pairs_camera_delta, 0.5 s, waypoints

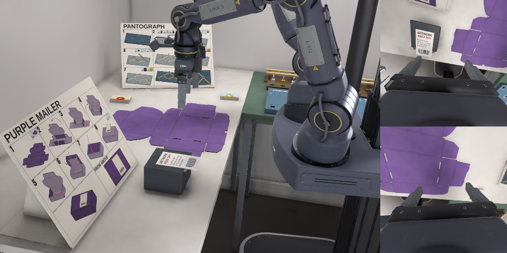R 14 -185 1618, 5 84 53, -8 -53 84, 110. L -16 -86 1233, -4 91 42, 11 -41 90, 110. Base. Camera 677, 4 -91 -42

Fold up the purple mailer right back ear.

R: position x=-61 y=+17 z=+118 rotation rx=-7.3 ry=+4.8 rz=+8.1 | L: position x=+0 y=-1 z=+0 | base forward=+0 left=+0 turn_left=+0.0
